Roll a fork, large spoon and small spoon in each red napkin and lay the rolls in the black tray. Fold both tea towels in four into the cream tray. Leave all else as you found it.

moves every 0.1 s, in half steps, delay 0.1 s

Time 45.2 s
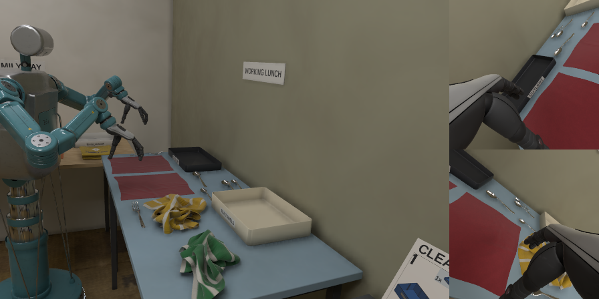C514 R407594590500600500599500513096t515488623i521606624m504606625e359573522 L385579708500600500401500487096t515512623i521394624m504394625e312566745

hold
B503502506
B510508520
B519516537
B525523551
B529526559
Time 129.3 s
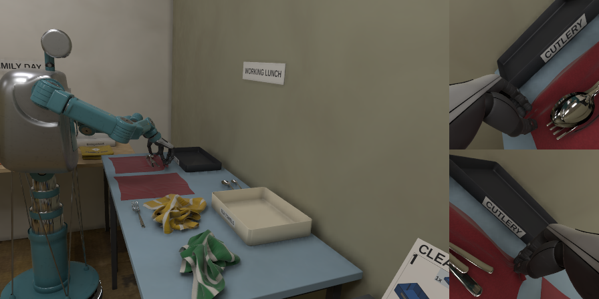C514 R432626686500600500592500538000t515540625i521549625m505549625e400569603 L407631742500600500408500461014t515470625i521441626m504441625e313594741

Lt500493500i500506500m500505500
Lt500495500i500506500m500505500
Lt500495500i500506499m500505500
Lt500493500i500506499m500506500
Lt500493500
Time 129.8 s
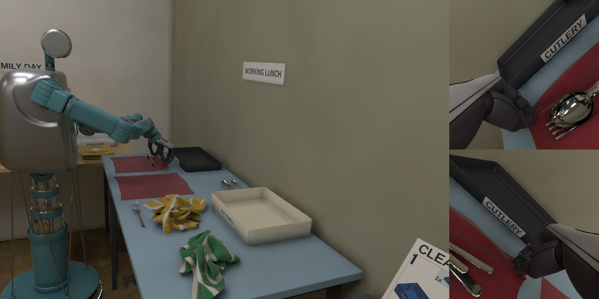C514 R432626686500600500592500538000t515540625i521549625m505549625e400569603 L407631742500600500408500461000t515463625i521449626m504449626e313594741

Lt501491497i499506498m501503498
Lt502480492i498512495m501507496
Lt503470487i497517492m501510495
Lt504468486i498519491m501510495
hold
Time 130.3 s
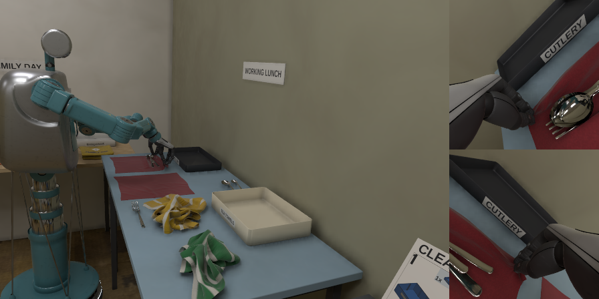C514 R432626686500600500592500538000t515540625i521549625m505549625e400569604 L407631742500600500408500461000t514462625i521452625m504452625e313594741

hold
hold
hold
hold
hold
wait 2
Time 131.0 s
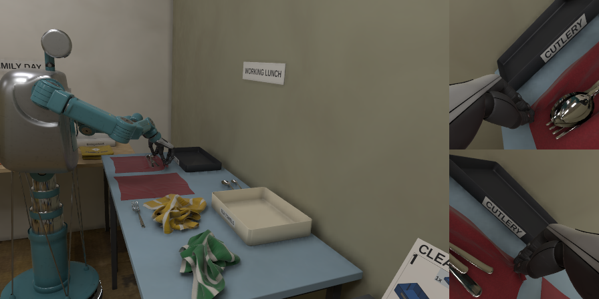C514 R432626686500600500592500538000t515540625i521549625m505549625e400569604 L407631742500600500408500461000t514459625i521454624m507453625e313594741

L500508500
hold
hold
L498506499
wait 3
L499504502
L499502502
L500500500
L498496499
L498492499
L499488502
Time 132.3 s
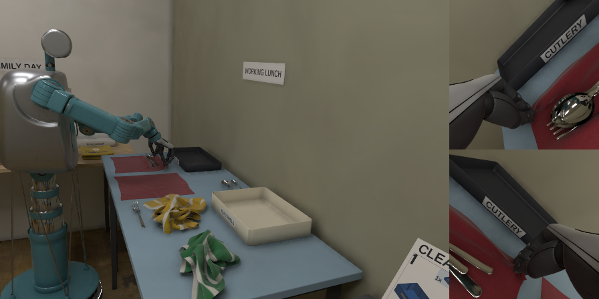C514 R432626686500600500592500538000t515540625i521549625m505549625e400569604 L406630742500600500408500461000t513459625i521454624m507452626e313594741

L501486503
L500486500
L500488500
L500490500
L500492500
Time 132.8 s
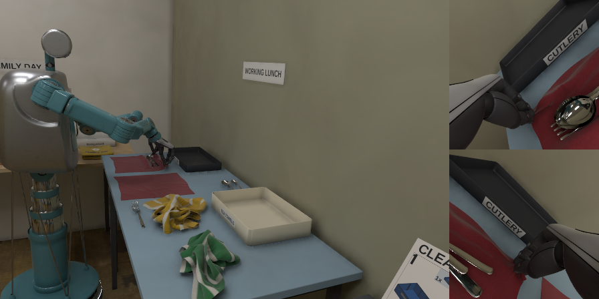C514 R432626686500600500592500538000t515540625i521549625m505549625e400569603 L406627742500600500408500461000t513459625i521454624m507452626e313593742

L500494500
hold
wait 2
R502500501 L502500501
R504498502 L506500502
R507498503 L507498503
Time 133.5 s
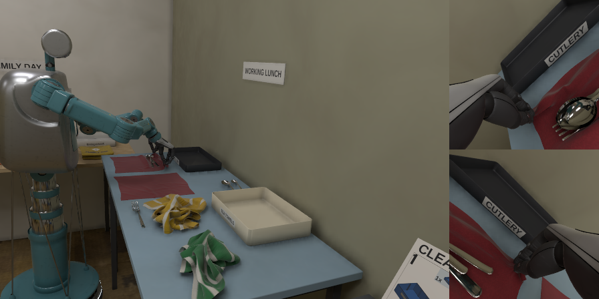C514 R432626686500600500592500538000t515540625i521549625m505549625e400569604 L406626742500600500408500461000t513459625i521454624m507452626e313593742

R510496502 L508498506
R512494503 L512496507
R512494503 L515494506
R510492502 L513492505
R508488501 L511490505
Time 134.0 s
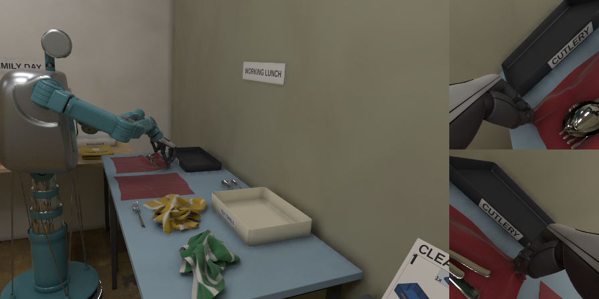C514 R435624687500600500592500538000t515540625i521549625m505549625e400568605 L410625744500600500408500461000t513459625i521454624m507452626e316591742

R506484500 L507486505
R503484499 L503484503
R499486497 L499482502
R499486497 L497484501
R499486497 L497486501
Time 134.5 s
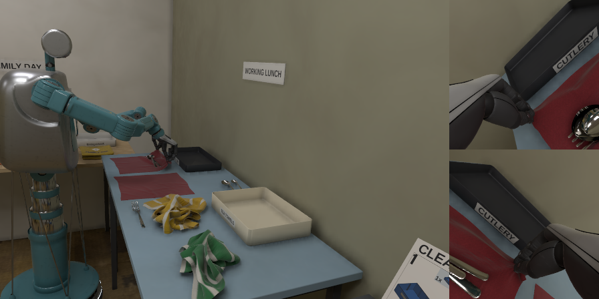C514 R436621687500600500592500538000t515540625i521549625m505549625e401567604 L411621744500600500408500461000t513459625i521454624m507452626e318590743

R499488497 L499488502
R499492497 L500490500
R498494499 L500492500
hold
hold
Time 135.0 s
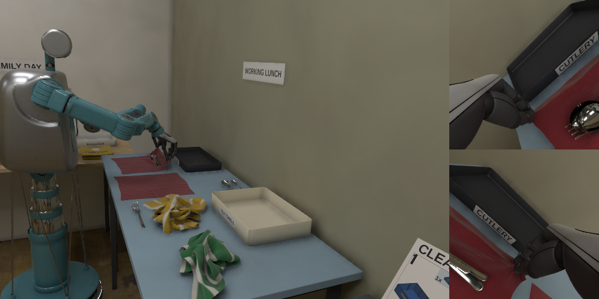C514 R435618686500600500592500538000t515540625i521549625m505549625e402566604 L410618744500600500408500461000t513459625i521454624m507452626e318589743

hold
R498498499 L498498499
R494496498 L494496498
R491494496 L491496496
R489494495 L489494495
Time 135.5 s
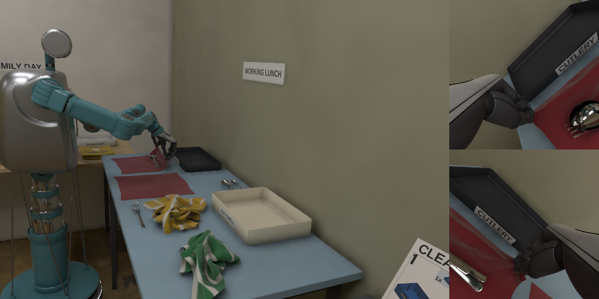C514 R434617686500600500592500538000t515540625i521549625m505549625e402566603 L409618744500600500408500461000t513459625i521454624m507452626e317590744

R485494494 L484492496
R483494493 L483492495
R481494492 L481494492
R480496490 L482496491
R480498492 L480498492
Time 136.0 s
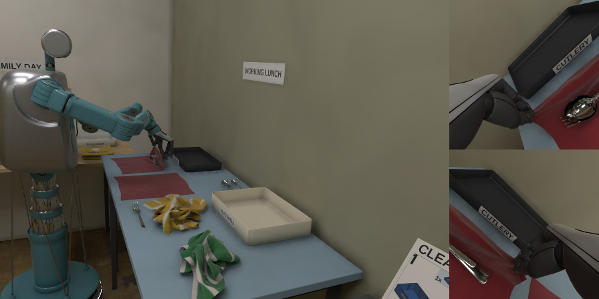C514 R430616684500600500592500538000t515540625i521549625m505549625e402566600 L405616742500600500408500461000t513459625i521454624m507452626e314590744

R480500492 L480500492
R480502492e501498492 L480502492
R480504492 L480504492
R480506492 L481506492
R477508493 L481508492
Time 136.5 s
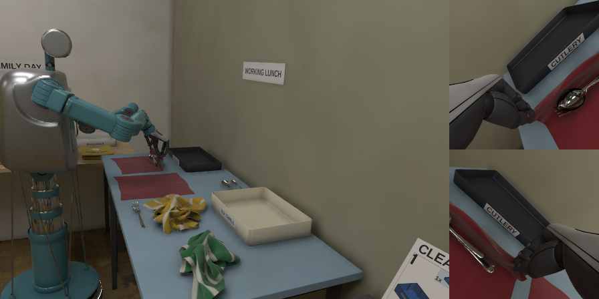C514 R424617682500600500592500538000t515540625i521549625m505549625e402567598 L400616740500600500408500461000t513459625i521454624m507452626e310592745

R479508493 L481510492
R481508492 L481508492
R481510492 L482510491
R481510492 L484510491
R483512493 L484512491
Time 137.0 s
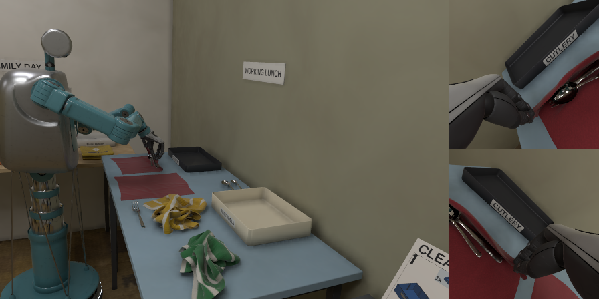C514 R419619680500600500592500538000t515540625i521549625m505549625e401569596 L395619738500600500408500461000t513459625i521454624m507452626e305594745

R485512494 L483514493
R484514496 L485514494
R484516496 L487516495
R487516495 L489514495
R491514496 L491512496
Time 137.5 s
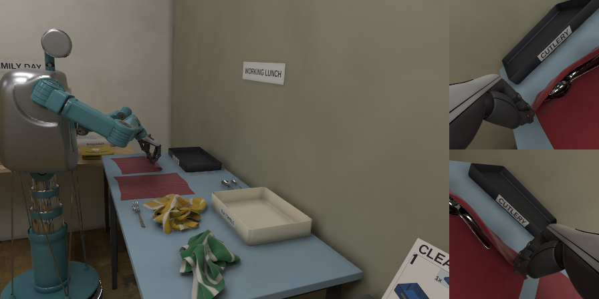C514 R416622678500600500592500538000t515540625i521549625m505549625e400571595 L392622736500600500408500461000t513459625i521454624m507452626e302595744

R494510498 L494510498
R496506500 L496508498
R498504499
hold
hold
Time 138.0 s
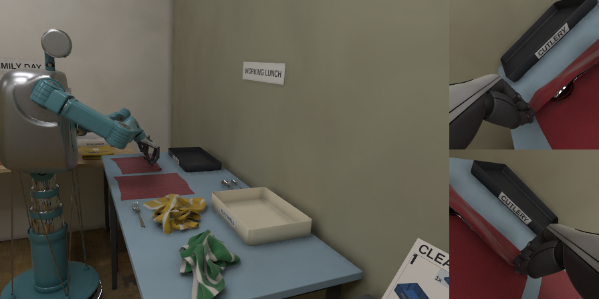C514 R414624678500600500592500538000t515540625i521549625m505549625e400573595 L391624736500600500408500461000t513459625i521454624m507452626e300596744

hold
R498500499 L498500499
R496500498 L494500498
R493500497 L493502497
R491502496 L491502496
R491502496 L489502495
R489504495e503498497 L487502495
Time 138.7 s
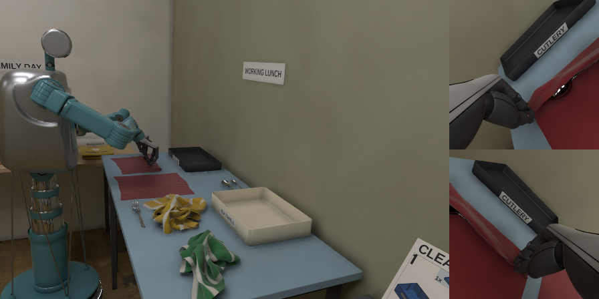C514 R413624677500600500592500538000t515540625i521549625m505549625e399573595 L389625735500600500408500461000t513459625i521454624m507452626e298596744

R487504495 L485504494
R489506495 L485506494
R489508495 L487506495
R489508495 L487508495
R489508495 L488510493
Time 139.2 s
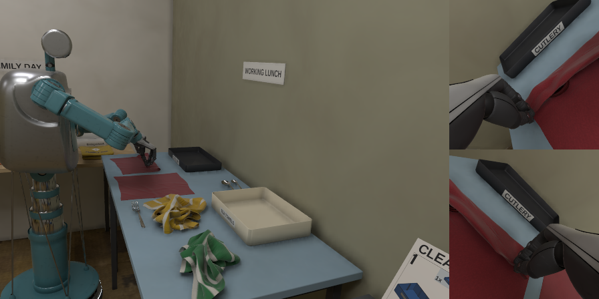C514 R410626676500600500592500538000t515540625i521549625m505549625e399574594 L386626734500600500408500461000t513459625i521454624m507452626e295597744

R491510496 L490510494
R493510497 L491510496
R494508500 L493510497
R494506500 L494506498
R496504498 L496504498
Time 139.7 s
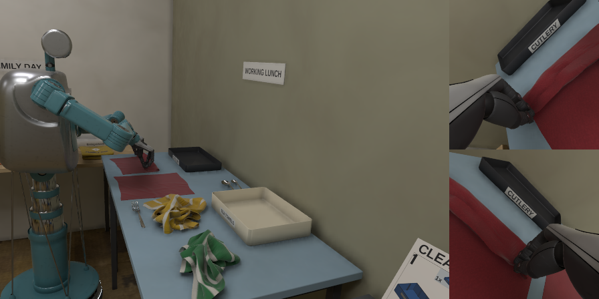C514 R408628675500600500592500538000t515540625i521549625m505549625e398576593 L383628732500600500408500461000t513459625i521454624m507452626e292598743

R498502499
hold
hold
Rt503526489i498483492m500494496 Lt504475489i498513493m498508495
Rt502512495i499495497m499502499 Lt503489495i500501499m498500498
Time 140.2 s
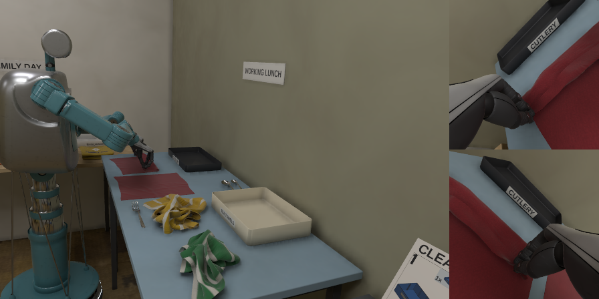C514 R407629675500600500592500538000t515540625i521549625m505549625e398576593 L382629732500600500408500461000t513459625i521455624m507452626e292598743

Rt501496499i500509500m499511500 Lt502505499i501487502m498489499
Rt501490500i501516501m499514501 Lt502512500i500483502m499486500
Rt501488500i500514500m500513501 Li500485501
Ri500508500m500506501 Li499492500
Rt500497500i500501499
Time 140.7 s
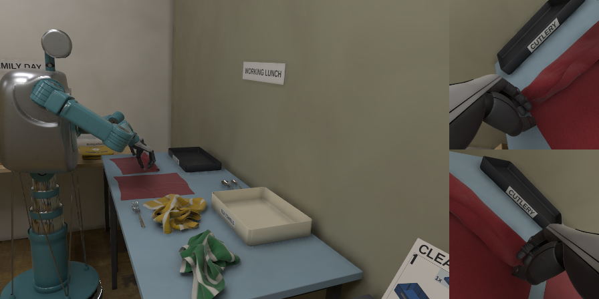C514 R407629675500600500592500538017t515532624i521564626m504564625e398576593 L382629732500600500408500461015t515468624i522438626m505438625e292598743

Ri500499500m500499500
hold
hold
hold
R500494500t500496500i500504500m500504500 L500494500t500504500i500496500m500495500
R501484498t500493500i500507500m500507500 L500486500t500507500i500493500m500492500
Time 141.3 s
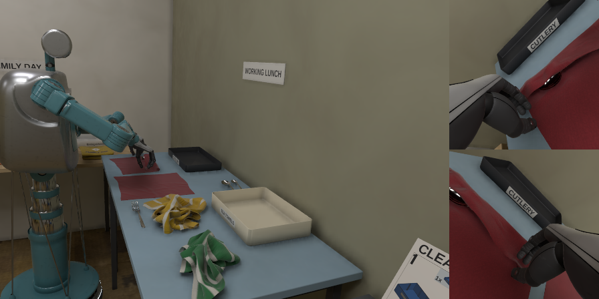C514 R407628675500600500592500538020t515530624i521564625m504564626e398576593 L382628732500600500408500461019t515470624i521436625m505436626e292598743

R500474496i500506500 L497476501e506490511
R499468493 L495470502
R493464484 L488464504
R489464474 L478462502
R482468465 L467468497
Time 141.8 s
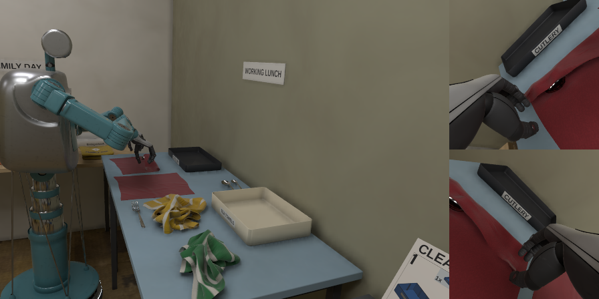C514 R406621673500600500592500538032t515524624i521570625m504570626e400573592 L381621733500600500408500461032t515476624i521430625m505429626e292596746

R480476459 L459476494
R481486462e504492469 L461484495
R483494467e502492473 L467492495
R486498475 L474496496
R491500481 L482498497
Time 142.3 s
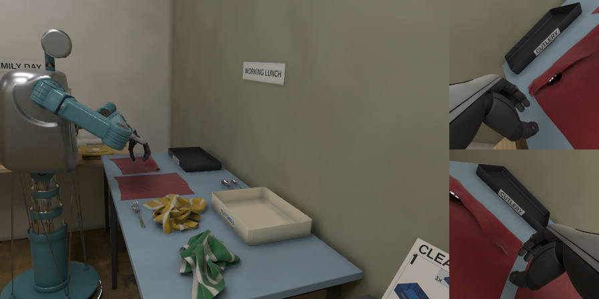C514 R402616663500600500592500538032t515523624i521570625m504570626e401571584 L371616731500600500408500461032t515476624i521430625m505429626e286594748

R496500490 L490500498
R499500497
hold
hold
hold
R496500498 L496500494
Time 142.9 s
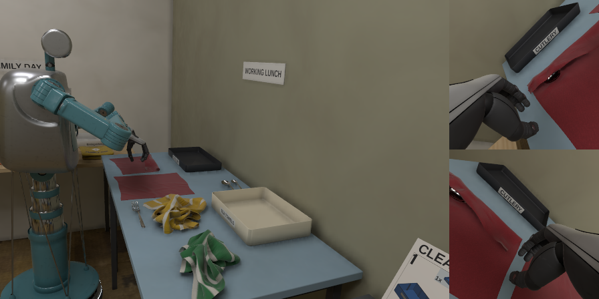C514 R401616662500600500592500538032t515523624i521570625m504570626e401571582 L369616731500600500408500461032t515476624i521430625m505429626e283593748

R490502498 L492500488
R483504495 L487502479
R478508495 L483504473
R473512493 L478508465
R470518494 L473512461
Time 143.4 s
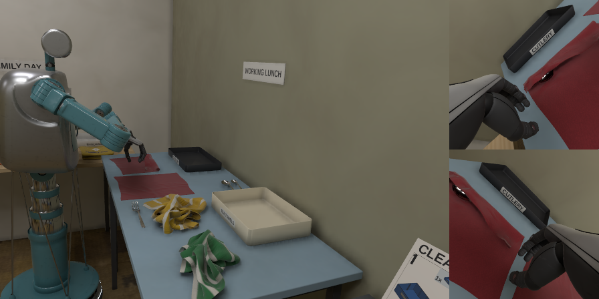C514 R397617661500600500592500538032t515523624i521570625m504570626e400573582 L366617726500600500408500461032t515476624i521430625m505429626e282594747

R470522494 L473518461
R474526496 L475522462
R480530496 L476528464
R486534497 L478534469
R493532497e494508498 L485536479
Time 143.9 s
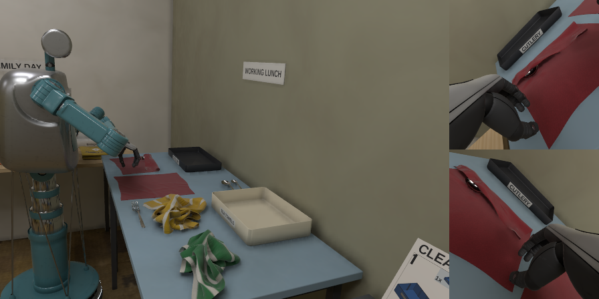C514 R390625659500600500592500538032t515523624i521570625m504570626e396578582 L359624716500600500408500461032t515476624i521430625m505429626e276598741

R496526498 L491534490
R499520502 L497528497
R500514500 L498520499
R500508500
hold
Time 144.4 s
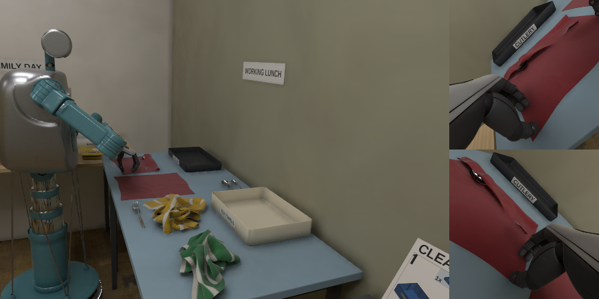C514 R390630659500600500592500538032t515523624i521570625m504570626e396580582 L358630714500600500408500461032t515476624i521430625m505429626e273598739

L500500500
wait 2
R500500500 L500502500
R500502500 L500504500
R500506500 L500504500
R500506500 L500504500
R500504500 L500506500
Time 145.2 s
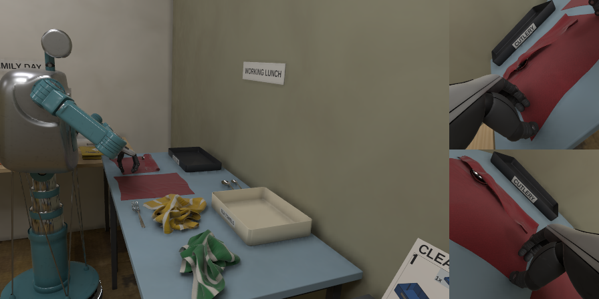C514 R390630659500600500592500538032t515523624i521570625m504570626e395580581 L358630714500600500408500461032t515476624i521430625m505429626e272598739

R500504500 L500506500
L500506500
Lm499500500
hold
Rm500501500 Li501499500
hold
Rt500504500i500497500m500497500 Lt501498500i501502500m500502500
R500506500t500505500i500495500m500495500 Lt500496500i500504500m500505500
Ri500495500 Li500504500
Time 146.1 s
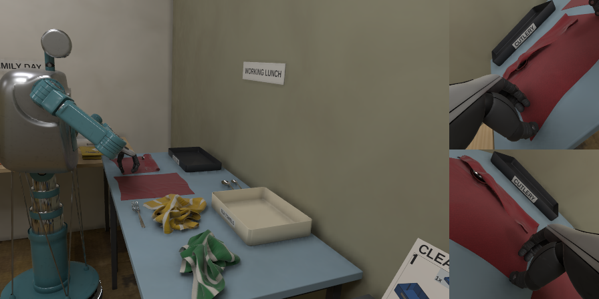C514 R390631659500600500592500538029t515525624i521569625m504569625e395580582 L358631714500600500408500461030t515476624i521431625m504431625e272598739

Rt500505500i500495500m500495500 Lt500496500i500504500m500505500
R501504498t500504500i500495500m500495500 Lt500496500i500504500m500505500
Rt500504500i500494500m500495500 Li500504500
R501506498t500504500i500494500m500495500 Lt500496500i500504500m500505500
Rt500504500i500494500m500495500 Lt500496500i500504500m500505500
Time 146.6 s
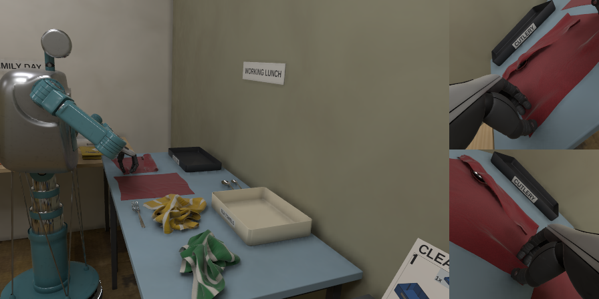C514 R390631659500600500592500538016t515530624i521561626m504561625e395580581 L358631714500600500408500461018t515471624i521438625m504438625e272598739

Rt500505500i500494500m500495500 L500504500t500496500i500504500
Rt500505500i500494500m500495500 Lt500496500i500504500m500505500
Rt500505500i500494500m500495500 Lt500496500i500504500m500505500
Rt500505500i500493499m500495500 Lt500496500i500504500m500505500
Rt500505500i500493498m500495500 Lt500495500i500504500m500505500
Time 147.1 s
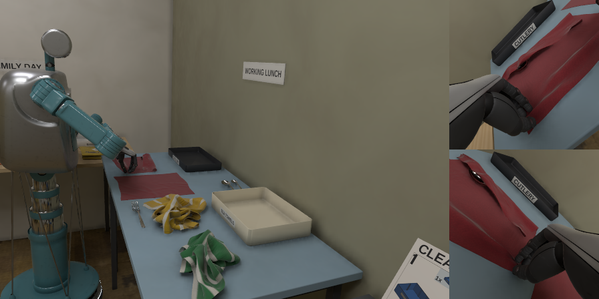C514 R390631659500600500592500538001t515537625i521553626m504554625e395580581 L358631714500600500408500461007t515466624i521444625m504445625e272598739

Rt500505500m500495500 Lt500495500i500504500m500505500
Rt500502499i500498499 L500506500t500495500i500505500m500505500
R501506498t501512496i499492497m500497498 Lt500495500i500505500m500505500
Rt502522491i498486494m501494496 Lt500494500i500505499
Rt503529487i497481491m501492495 Lt501495499i500503499m500501499
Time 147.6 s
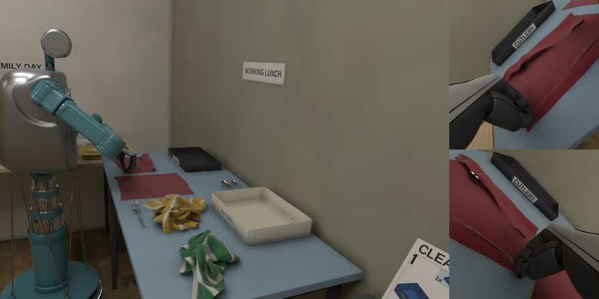C514 R390631659500600500592500538000t515538625i522549625m504549626e395580581 L358631714500600500408500461000t515462625i521448626m504451626e272598739

L497506501t502486496i499509497m501505498
Ri496484492 Lt503477491i498515494m501509496
L500504500t504471486i497520491m501511494
Lt503470486m501511494
hold
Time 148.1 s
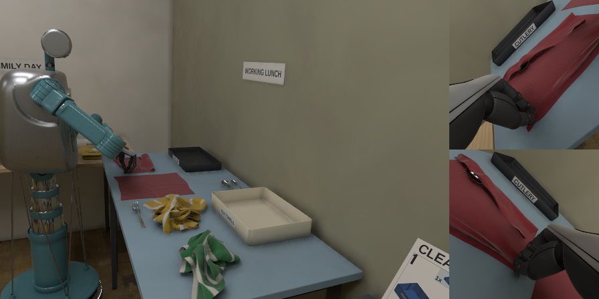C514 R390631659500600500592500538000t515540624i521547625m505549625e395580581 L358631714500600500408500461000t516461625i523451625m503453626e272598739

Ri498483492 L499506502t503470487m502509495
R501506498
Rt504527488
Ri498484492
hold
hold
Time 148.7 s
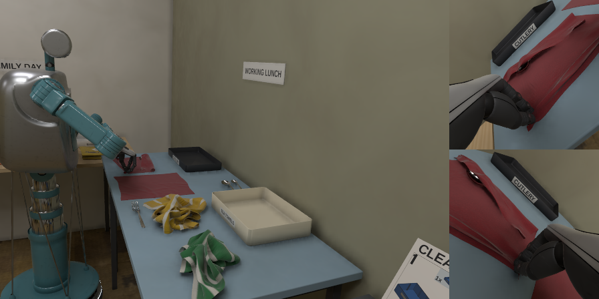C514 R390631659500600500592500538000t514540624i521546624m505549625e395580581 L358631714500600500408500461000t516461625i522451625m505452626e272598739

hold
hold
L498504499
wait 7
R501502498 L501500503
R501498498 L503492503
R503492499 L505484504
R504484502 L507476503
R507476505 L510470506
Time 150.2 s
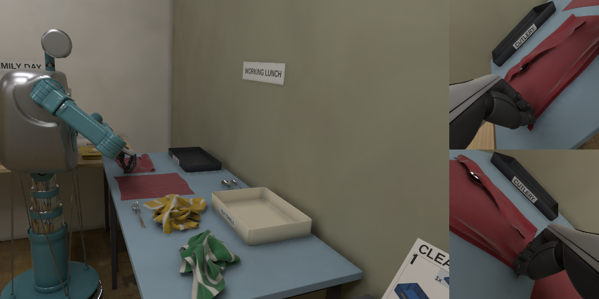C514 R390630659500600500592500538000t514540624i521545624m505549625e395580582 L358629714500600500408500461000t516461625i522451625m505452626e273599739

R508474506 L514464508
R510474506 L518462509
R514476508 L520464510
R518476509 L523468512
R518480509 L525468512
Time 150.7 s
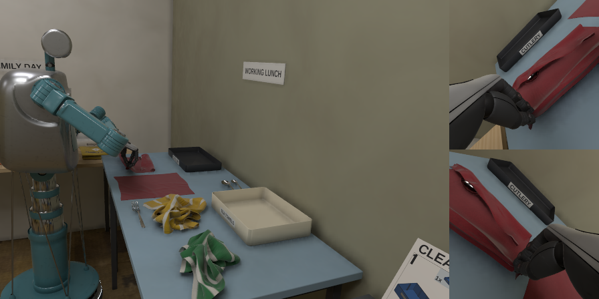C514 R392623661500600500592500538000t514540624i521545624m505549625e397577583 L362620716500600500408500461000t516461625i522451625m505452626e280599741

R520482510 L527470513
R521482511 L526472515
R521482511 L530476517
R521486511e510484508 L533480516
R523488514 L534482516
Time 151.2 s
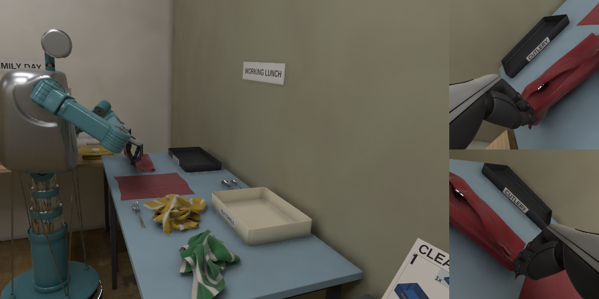C514 R398618664500600500592500538000t514540624i521545624m505549625e400574585 L370612720500600500408500461000t516461625i522451625m505452626e292598742

R524488514 L534484518
R524488514 L535486519
R525488512 L535490519
R521492511 L532494517
R518496509 L527496513
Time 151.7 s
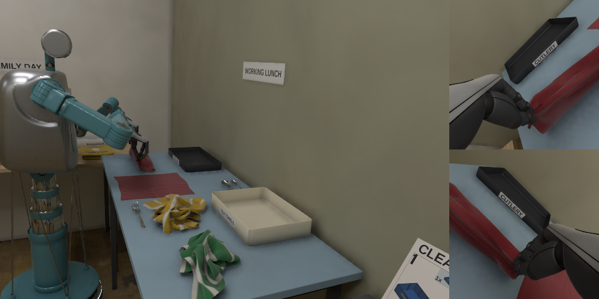C514 R404615667500600500592500538000t514540624i521545624m505549625e401571587 L378608725499600500408499461000t516461625i522451625m505452626e299597743

R512496507 L520498510
R508498506 L512498507
R506500502 L507498505
hold
L500500500
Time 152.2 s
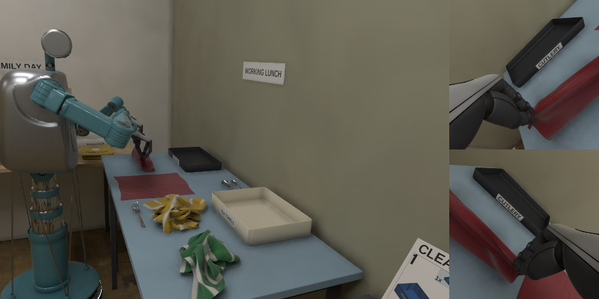C514 R407614669500600500592500538000t514540624i521545624m505549625e401570588 L383607727500600500408500461000t515461625i522451625m505452626e303596743

R500500500
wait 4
R504500502 L506502502
R507500503 L509502504
R510500506 L515502506
R514502508 L520504510
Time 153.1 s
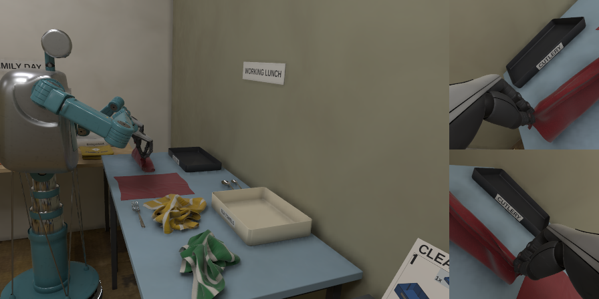C514 R408614670500600500592500538000t514540624i521545624m505549625e402570588 L385608728500600500408500461000t515461625i522451625m505452626e304595743

R518504509 L527506513
R521504511 L531508515
R523506512 L531510515
R523508512 L531514515
R521508513e503494508 L529516514
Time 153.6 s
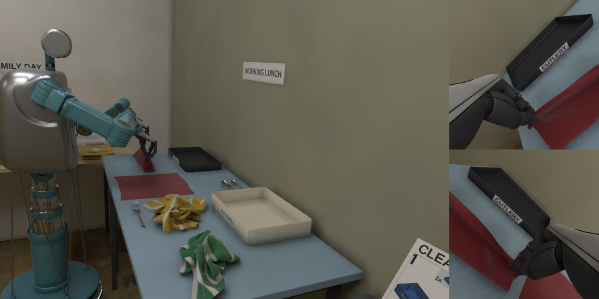C514 R413615672500600500592500538000t514540624i521545624m505549625e402570590 L392610731499600500408499461000t515461625i522451625m505452626e307595743

R521510511 L529516514
R521512511 L527518513
R520514510 L527520513
R518514509 L525522512
R518516509 L521526511
